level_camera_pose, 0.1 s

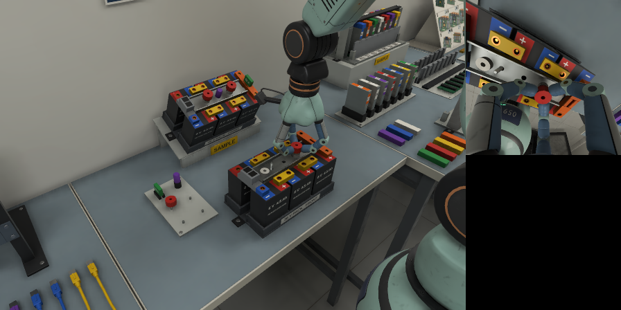R 139 459 601, 1 100 0, 80 -1 60, 20, tips 0 -19 132, 16 9 133, -15 9 132. Base. Camera 584, -1 62 79, 100 1 0
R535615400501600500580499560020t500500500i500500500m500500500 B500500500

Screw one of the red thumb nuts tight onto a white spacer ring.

R535615400501600501599499515005t500506496i491496494m508494494
